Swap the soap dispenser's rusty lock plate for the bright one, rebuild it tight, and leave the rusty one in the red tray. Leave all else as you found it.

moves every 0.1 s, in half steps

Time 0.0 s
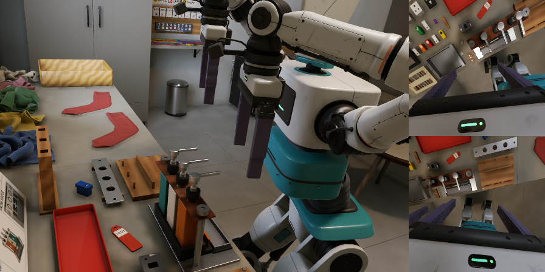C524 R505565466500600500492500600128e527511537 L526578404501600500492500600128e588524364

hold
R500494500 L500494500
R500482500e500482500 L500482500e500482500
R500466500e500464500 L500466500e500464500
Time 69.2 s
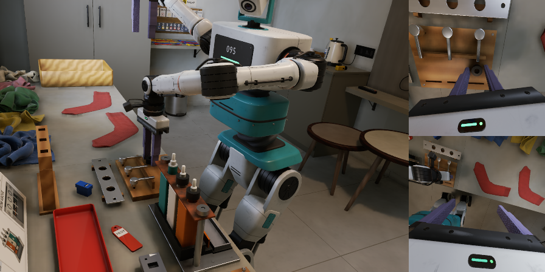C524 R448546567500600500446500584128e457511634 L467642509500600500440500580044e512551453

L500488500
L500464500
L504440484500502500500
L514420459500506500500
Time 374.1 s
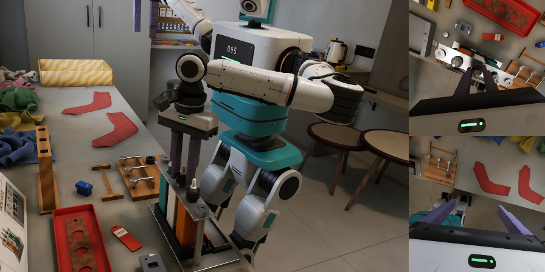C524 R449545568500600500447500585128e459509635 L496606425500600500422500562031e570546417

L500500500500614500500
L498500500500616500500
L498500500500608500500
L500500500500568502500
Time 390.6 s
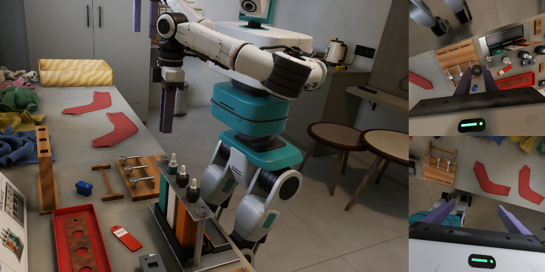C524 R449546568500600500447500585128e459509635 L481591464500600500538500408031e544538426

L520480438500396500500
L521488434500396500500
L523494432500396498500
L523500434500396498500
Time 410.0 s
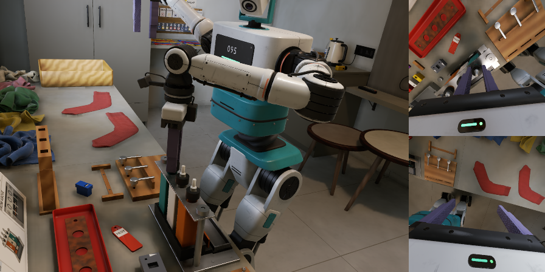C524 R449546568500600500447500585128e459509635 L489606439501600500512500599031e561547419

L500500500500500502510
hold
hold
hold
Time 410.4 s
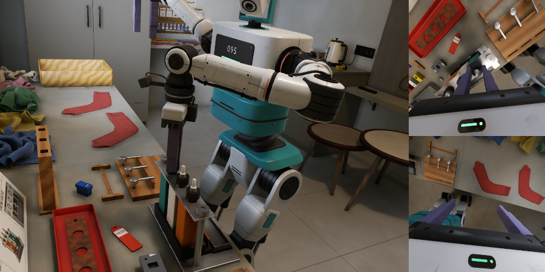C524 R449545568500600500447500585128e459509635 L489606439500600500512500599040e561547419

hold
hold
L500500500500492500500
L500500500502450500500
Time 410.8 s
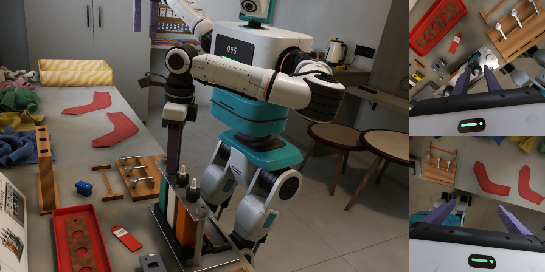C524 R449545568500600500447500585128e459509635 L489606439500600500505500600041e561547419

L500500500502406500500e502490500
L500500500500388500500
L500500500500386500500
L500500500502384500500
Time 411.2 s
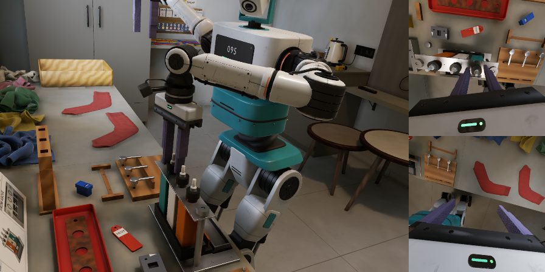C524 R449545568500600500447500585128e459509635 L489606440500600500428500570041e561546419

L500500500502384500500
L500500500502384500500
L500500500500386500500
L500500498500386500500e500496500
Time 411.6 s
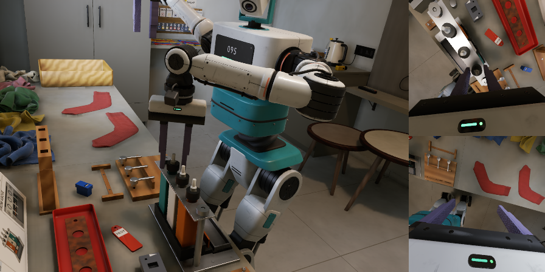C524 R449545568500600500447500585128e459509635 L489606439500600500401500489041e561546419

L500500500502384500500
L500500500502384500500
L500500500500384500500e502492500
L500500500500384500500
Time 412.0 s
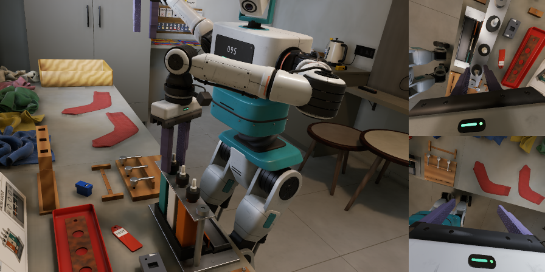C524 R449546568500600500447500585128e459510635 L489606439500600500437500422041e561545419

L500498502502386500500
L500500500502386500500
L500502500500384500500
L500500500500384500500
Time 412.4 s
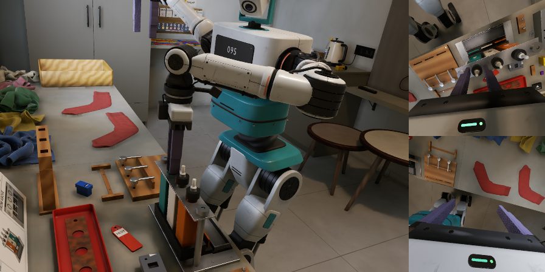C524 R449545568500600500447500585128e459510635 L489606439500600500531500405041e561545419

L500500500500386500500
L500500500500384500500e500494500
L500500500500384500500
L500500500500386500500
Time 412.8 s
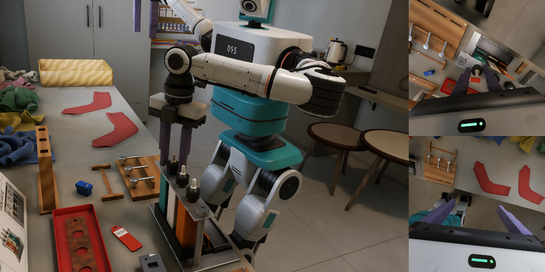C524 R449545568500600500447500585128e459509635 L489606439500600500589500454041e561544419

L500500500500386500500
L500500500500384500500e502490500
L500500500502384500500
L500498500502384500500
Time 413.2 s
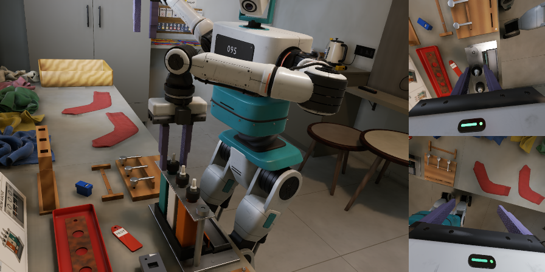C524 R449546568500600500447500585128e459509635 L489606439500600500592500540041e561543419

L500500500500392500500
L500500500500434500500
L500500500500478500500
hold
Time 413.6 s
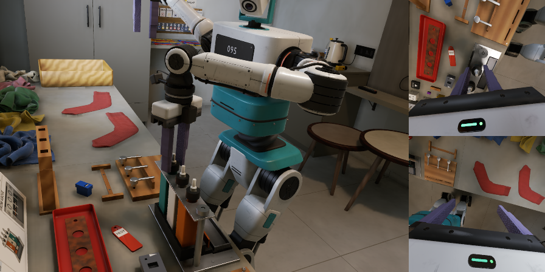C524 R449545568500600500447500585128e459509635 L489606439500600500560500580041e561543419

hold
L500500500500502500460
hold
hold
hold
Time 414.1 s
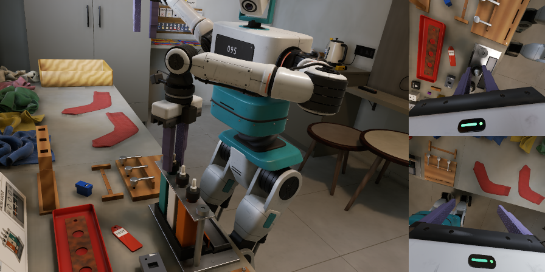C524 R449545568500600500447500585128e459509635 L489606439500600500560500580031e561543419

L500500500500506500500
L500500500500544500500
L500502500498584500500
L500502500498600500500
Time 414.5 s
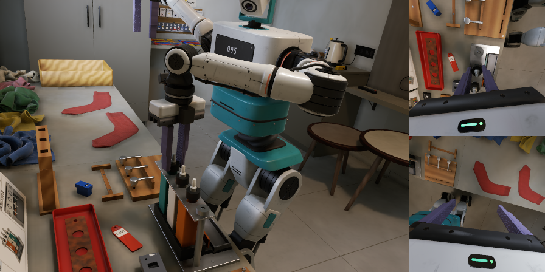C524 R449545568500600500447500585128e459509635 L489606439500600500583500556031e561544419

L500502500500604500500e500500500
L500502500500604500500
L500502500498604500500
L500502500498604502500
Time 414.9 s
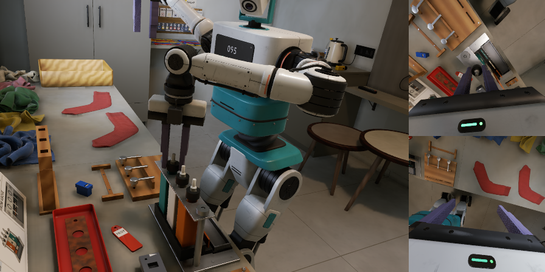C524 R449545568500600500447500585128e459509635 L489606440500600500598500480031e561544419

L498502500500604502500
L498502500500604500500e500498500
L498502500498606500500
L500502500498606502500
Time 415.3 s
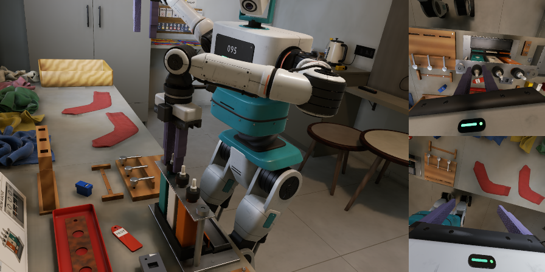C524 R449545568500600500447500585128e459509635 L489606439501600500562500421031e561544419

L500502500500604502500
L500502500500604500500
L498502500500604500500
L498502500500604500500
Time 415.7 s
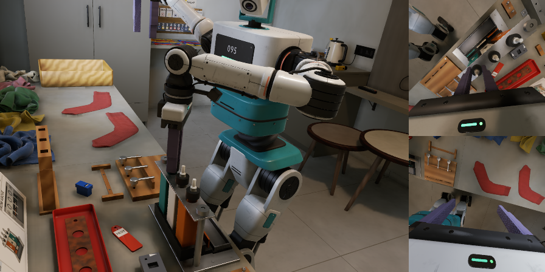C524 R449546568500600500447500585128e459509635 L489606440500600500476500403031e561545419

L498502500500604502500e502494500
L500502500500604502500
L500502500500604502500
L498502500498604500500
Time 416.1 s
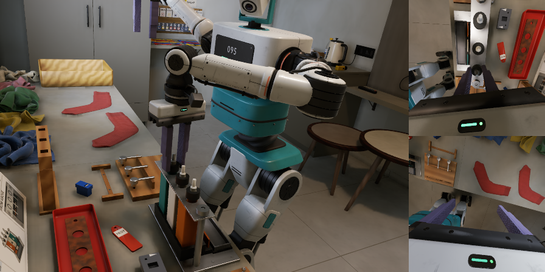C524 R449545568500600500447500585128e459510635 L489606439500600500414500449031e561545419

L498502500498600502500
L500502500500576502500
L500500498500476500500
hold
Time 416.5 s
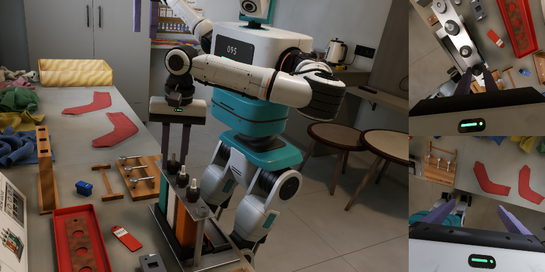C524 R449545568500600500447500585128e459510635 L489607439500600500400500492031e561546419

hold
hold
hold
L500500500500506500500
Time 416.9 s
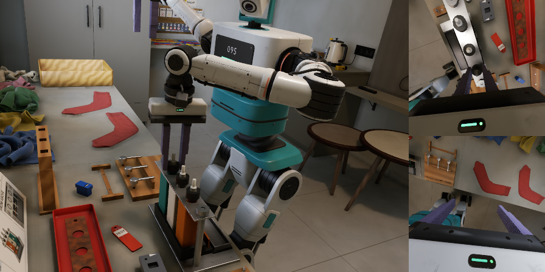C524 R449545568500600500447500585128e459510635 L489607439500600500403500475031e561546419

L500500500500516500500
L500500500500520500500
L500500500500518500500
L498500500500514500500
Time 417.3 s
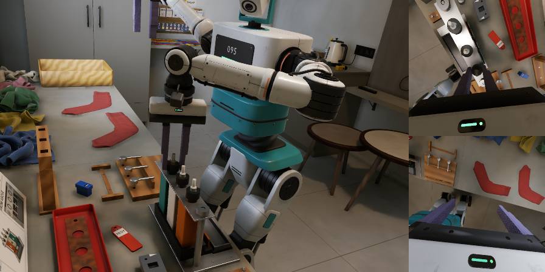C524 R449545568500600500447500585128e459510635 L489607439500600500401500487031e561546419

hold
hold
L500500500500548500500
L500500500498592500500
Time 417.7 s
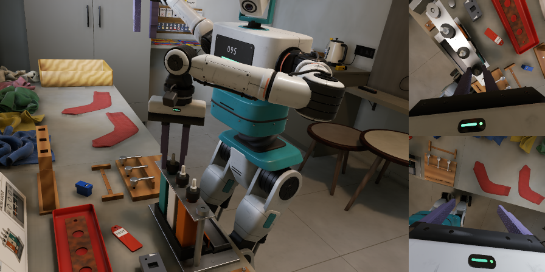C524 R449545568500600500447500585128e459510635 L489607439500600500401500512031e561546419

L500500500498608500500e500498500
L500500502500610500500
L500500502500610500500
L498502500500606500500
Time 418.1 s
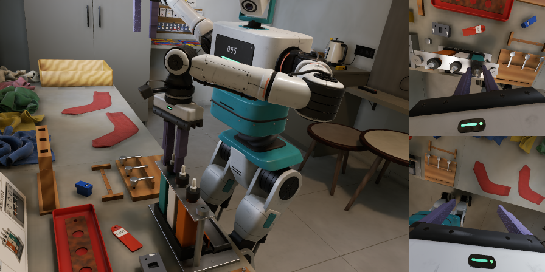C524 R449545568500600500447500585128e459509635 L489607439501600500439500580031e561546419

L498502500500580500500
L500502502500554500500
L500502502500542500500
L500500500500540500500
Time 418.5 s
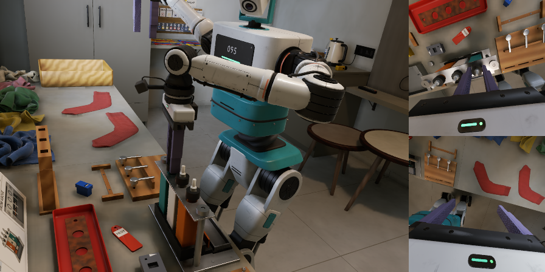C524 R449545568500600500447500585128e459509635 L489607439500600500475500597031e561547419

L500500500500540500500
L500500500500536500500e502492500
L500500500500522500500
L500500500500510500500
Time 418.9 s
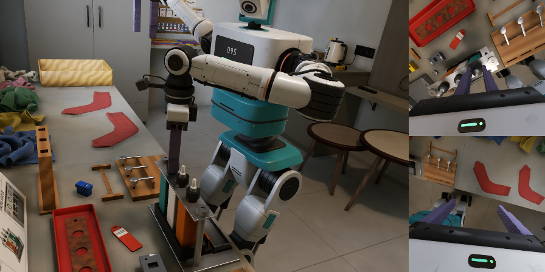C524 R449545568500600500447500585128e459510635 L489607439500600500494500600031e561546419

hold
hold
L500500500500512500500
L500500500500520500500
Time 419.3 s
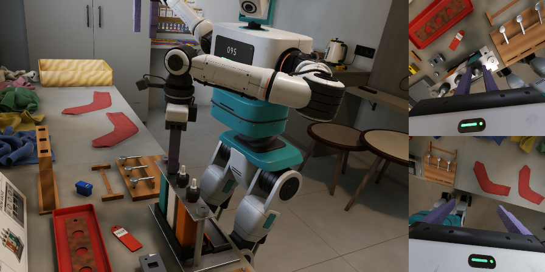C524 R449545568500600500447500585128e459510635 L489607439500600500499500600031e561546419

L500500500500522500500
L500500500500522500500
L500500500500516500500
hold
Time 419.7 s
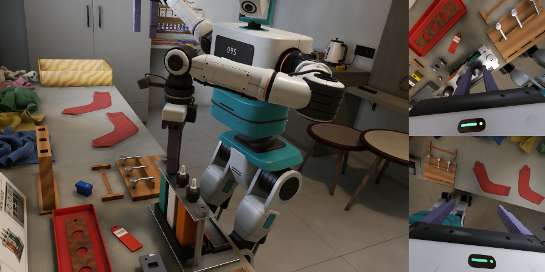C524 R449545568500600500447500585128e459510635 L489607439500600500510500599031e561546419

hold
L500500500500502500513
hold
hold
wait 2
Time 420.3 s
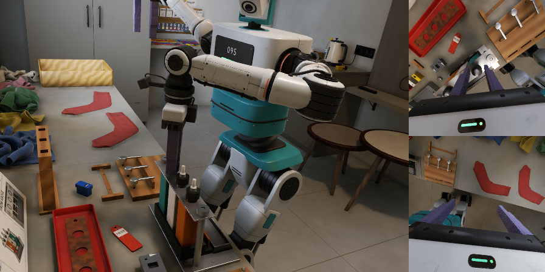C524 R449545568500600500447500585128e459510635 L489607439500600500511500599044e561546419

hold
L500498500
L500480500500498500500
L500456502500494500500
L498434502500486500500
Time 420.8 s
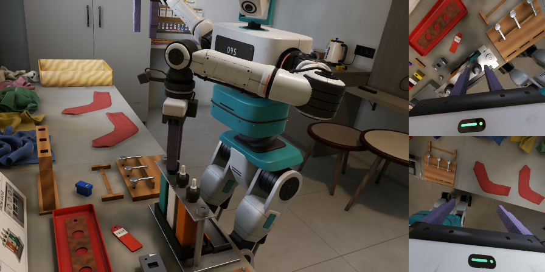C524 R449545568500600500447500585128e459510635 L489602440500600500509500600044e561545419

L493426507500480500500
L467442532500476500500
L438466558500474500500
L421494576500474498500
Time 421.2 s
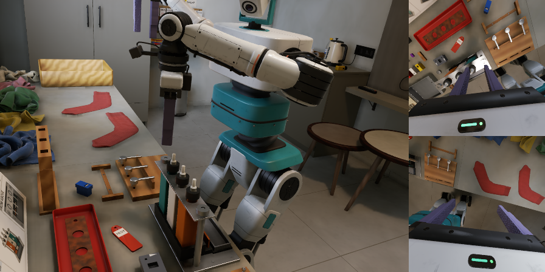C524 R449545568500600500447500585128e459510635 L482589446500600500491500600044e551539423

L419522578500476500500
L431560565500476500500
L447590549500476502500e450530526
L459608537500476502500
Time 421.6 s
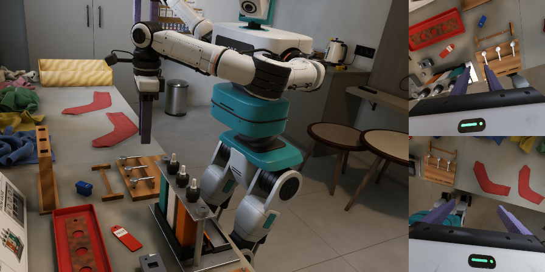C524 R449545568500600500447500585128e459510635 L467601461501600499472501596044e534542431

L468614530502478502500
L474610525502482502500
L479600519500486502500
L488578511500492502500
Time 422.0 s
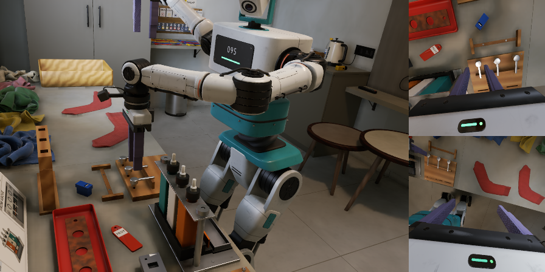C524 R449546568500600500447500585128e459510635 L461625467501600500459501591044e528553435

L496552503
L500526498
hold
L500500500
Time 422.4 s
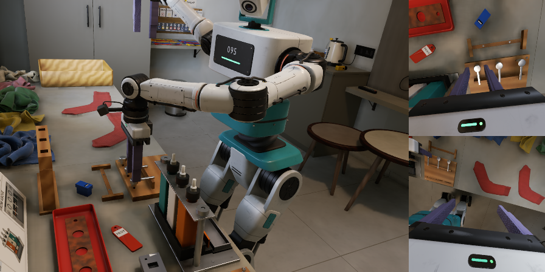C524 R449545568500600500447500585128e459510635 L460632467500600500458500591044e528557436

hold
L500502500
L502514502
L504526503
L502530502
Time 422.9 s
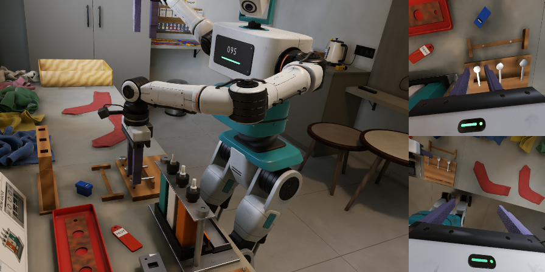C524 R449545568500600500447500585128e459510635 L460635468500600500458500591044e528558436

L500528500
L500518500
hold
hold
